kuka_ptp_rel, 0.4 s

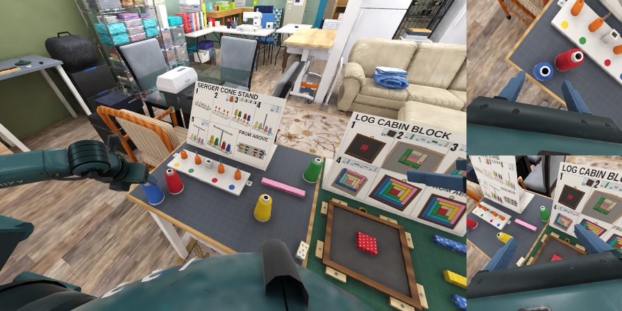R joints 0 56 32 137 -102 86 7, 396 -320 325, 69 32 -65, 43 -90 0, 110. L joints 75 90 -95 132 -127 63 64, 376 369 133, 41 9 -91, 20 -98 0, 70. Torso joints 457. Base. Head 12 44. Camera 110 17 568, 70 15 -70, 21 -98 0

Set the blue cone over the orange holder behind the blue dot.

R: PTP_REL {A1 0.03, A2 0.03, A3 -0.05, A4 -0.02, A5 -0.01, A6 -0.02, A7 0.02}
L: PTP_REL {A1 -1.92, A2 -2.01, A3 -1.17, A4 -2.68, A5 -2.42, A6 -2.33, A7 1.11}
